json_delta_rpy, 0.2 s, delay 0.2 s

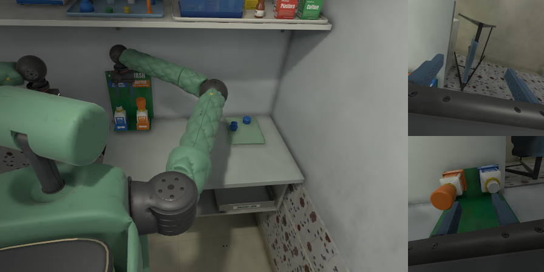R 904 -84 232, 1 0 -100, -3 100 0, 55. L 578 171 322, 0 0 -100, 0 100 0, 110. Camera -352 -207 957, 75 -18 -63, -19 -98 6

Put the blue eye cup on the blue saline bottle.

{"right": {"position": {"x": -5.7, "y": -46.2, "z": -0.8}, "rotation": {"roll": 0.0, "pitch": 0.0, "yaw": 5.5}, "grip": 0.53}, "left": {"position": {"x": 0.0, "y": 0.1, "z": 0.0}}}
